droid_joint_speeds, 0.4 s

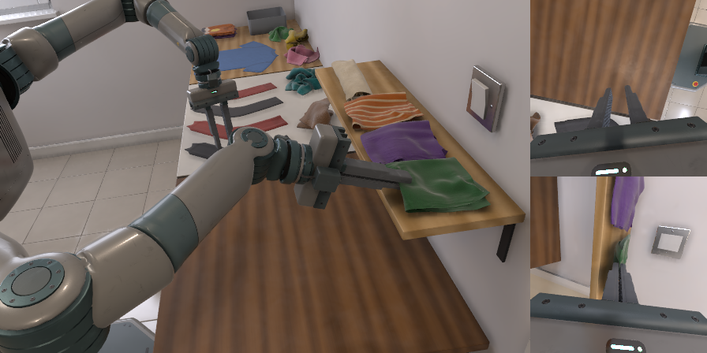R joints 84 42 -87 97 -160 57 -14, 877 -247 1099, 94 0 -35, 35 0 94, 3. L joints 106 53 -118 113 -85 63 -14, 565 269 932, 6 -16 -98, -94 -34 0, 28. Torso joints 708. Base. Camera 643 -810 1528, 2 83 -56, 99 -10 -11

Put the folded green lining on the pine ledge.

[-0.03, 0.01, 0.00, 0.02, -0.03, 0.00, 0.02, 0.97, 0.00, 0.00, 0.00, 0.00, 0.00, 0.00, 0.00, 0.78, 0.000, 0.000, 0.000, 0.000]
